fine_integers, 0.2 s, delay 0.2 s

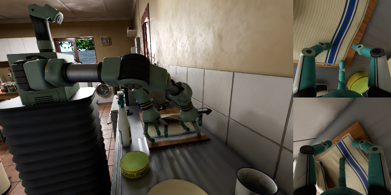R 698 -215 37, 41 13 -90, -86 -27 -43, 60, tips 0 -38 147, 33 19 147, -33 19 146. L 499 -208 35, 26 -24 -93, 68 -64 36, 60, tips 0 38 147, 33 -19 146, -32 -19 146. Base. Camera 316 -786 407, 22 94 -27, 97 -24 -7
69792,-21484,3738,-22248,16311,-3726,5957,0,-3777,14676,3289,1867,14664,-3272,1888,14633,49907,-20794,3527,25739,11067,2078,5962,0,3804,14658,3304,-1855,14611,-3246,-1879,14583,0,0,0

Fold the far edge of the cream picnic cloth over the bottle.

69728,-21438,3350,-22229,16306,-3757,6005,0,-3765,14673,3356,1916,14637,-3361,1908,14604,49833,-20726,2984,25736,11081,2081,6022,0,3864,14631,3240,-1957,14686,-3318,-1914,14697,-14,-10,-2
